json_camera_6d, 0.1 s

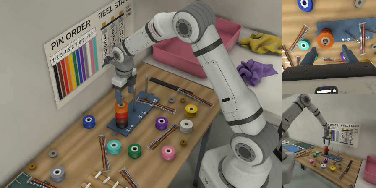R -68 8 1400, -2 75 67, 54 -55 63, 70. Base. Camera 1896, 1 -75 -66
{"arm": {"position": [-0.068, 0.008, 1.400], "rotation": [-0.839, -0.372, 0.397, 0.544, -0.552, 0.632], "gripper": 0.070}, "base": [0.000, 0.000, 0.000]}

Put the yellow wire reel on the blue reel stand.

{"arm": {"position": [-0.022, 0.005, 1.415], "rotation": [-0.838, -0.369, 0.401, 0.545, -0.550, 0.633], "gripper": 0.070}, "base": [0.000, 0.000, 0.000]}
